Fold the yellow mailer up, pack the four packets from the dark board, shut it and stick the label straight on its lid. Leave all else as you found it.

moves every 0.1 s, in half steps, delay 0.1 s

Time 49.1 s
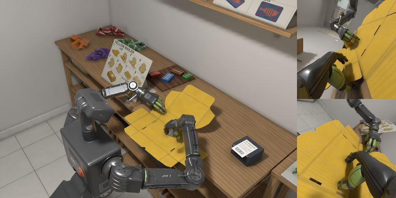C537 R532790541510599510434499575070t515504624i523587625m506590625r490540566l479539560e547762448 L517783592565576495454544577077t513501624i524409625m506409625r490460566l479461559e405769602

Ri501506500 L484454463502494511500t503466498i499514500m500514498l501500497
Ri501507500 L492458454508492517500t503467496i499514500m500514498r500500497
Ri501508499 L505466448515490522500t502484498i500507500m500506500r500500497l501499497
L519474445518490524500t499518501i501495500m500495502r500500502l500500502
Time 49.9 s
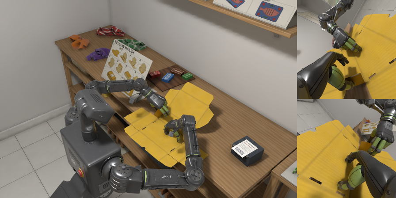C537 R533790541510599510434499575072t515503624i523589625m506591625r490540566l479539560e547763448 L521773574539591517434514574064t514497624i524418625m506417625r490459565l479461559e416751604

Ri502509500 L540516476503492509500t501500500
L531520485504494505500t500496501
Ri501506499 L517512492t501493501
Ri501505499 L501500498t501492501
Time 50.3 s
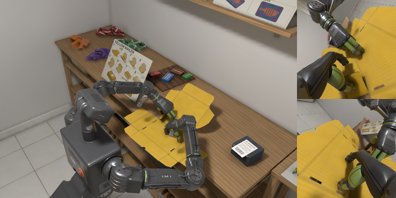C537 R533790540510599510434499575073t515503624i524592626m506591625r490540566l479539560e547762448 L528777570531593522430506571068t514500624i524418625m506417625r490460566l479461560e428749601

L473484511496500495500t501491500
L449470527493500493500t501491500
Ri501504500 L434476546489500491500t500492500
Rt500501500i500501500 L432486553489500491500t500495500
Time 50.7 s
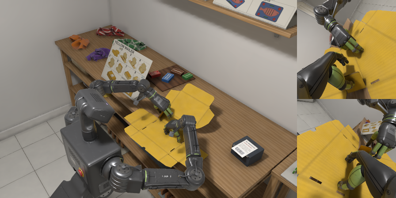C537 R533790541510599510434499575074t515503624i524592625m506591625r490540566l479539560e547762448 L522773573534592519430511570058t516491624i524417625m506417625r490460566l479461560e423749603

Rt500510501i500495501m500495500r500500499l500500499 L436474532491500499500t500499500
R497506498t501519499i499490500m500491499r500500497l500500497 L446450503493500510500t500504500i500497500m500497500e468472505
R493478488498502496500t502532496i499484500m500485498e501496503 L450436489496500517500e484458502
R486450477502508494500t503540489i499476497m500479495r500500497e506476480 L458440484497500519500t500506500i500495500m500495500
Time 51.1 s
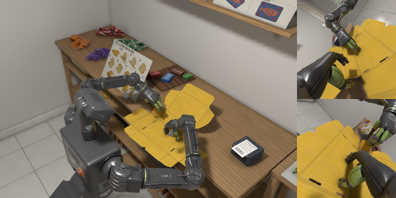C537 R532789541510599510434499575055t515516624i523587625m506584625r490540564l479539558e547762448 L509766578533593514430515569059t515490624i524416626m506416625r490460566l479461560e409748605

R468440458514518490500t499490501i501499500m500500501r500500502l500500502 L505464477497506519500i500496500m500496500
R451452437520526487500m500507502r500500502l500500502 L559488469497514522500
R447464427522530485500t498472505 L588504464498516525500
R449468431520528487500r500500501 L587504466497514522500
